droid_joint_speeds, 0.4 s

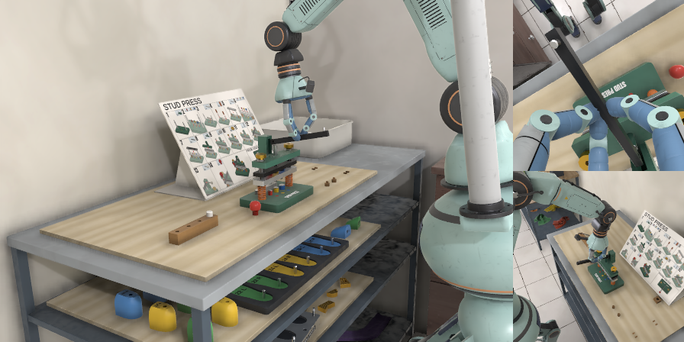R joints -1 12 108 1 63 -30, 382 12 194, -20 2 -98, 85 50 -16, 3, tips 0 -6 145, 14 8 146, -5 3 145. Torso joints 249. Base. Camera -269 1158 441, 55 -80 -25, -83 -56 -3

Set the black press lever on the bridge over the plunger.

[0.00, 0.02, -0.03, 0.00, 0.01, 0.00, 0.83, 0.000, 0.000, 0.000, 0.000, 0.000, 0.000, 0.000, 0.000, 0.000, 0.000, 0.000, 0.000, 0.000]
